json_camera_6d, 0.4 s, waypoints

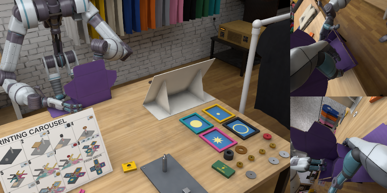R -437 4 1679, 82 -35 45, 57 57 -59, 119, tips 21 -37 136, 30 153 137, 6 156 136. L -293 -82 1739, 39 75 53, 76 -59 27, 36, tips 21 -29 153, 30 -85 154, 6 -86 154. Base. Camera 907, -4 -85 -52
{"right": {"position": [-0.437, 0.004, 1.679], "rotation": [0.053, -0.740, -0.670, 0.572, 0.572, -0.587], "gripper": 0.119, "thumb": [0.021, -0.037, 0.136], "index": [0.030, 0.153, 0.137], "middle": [0.006, 0.156, 0.136]}, "left": {"position": [-0.293, -0.082, 1.739], "rotation": [-0.514, -0.299, 0.804, 0.764, -0.586, 0.271], "gripper": 0.036, "thumb": [0.021, -0.029, 0.153], "index": [0.030, -0.085, 0.154], "middle": [0.006, -0.086, 0.154]}, "base": [0.000, 0.000, 0.000]}

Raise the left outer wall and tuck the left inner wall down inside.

{"right": {"position": [-0.455, 0.006, 1.663], "rotation": [0.113, -0.808, -0.578, 0.567, 0.530, -0.631], "gripper": 0.119, "thumb": [0.021, -0.037, 0.137], "index": [0.030, 0.153, 0.137], "middle": [0.004, 0.154, 0.137]}, "left": {"position": [-0.289, -0.086, 1.734], "rotation": [-0.513, -0.305, 0.802, 0.791, -0.532, 0.303], "gripper": 0.007, "thumb": [0.031, -0.058, 0.147], "index": [0.030, -0.085, 0.154], "middle": [0.006, -0.086, 0.154]}, "base": [0.000, 0.000, 0.000]}
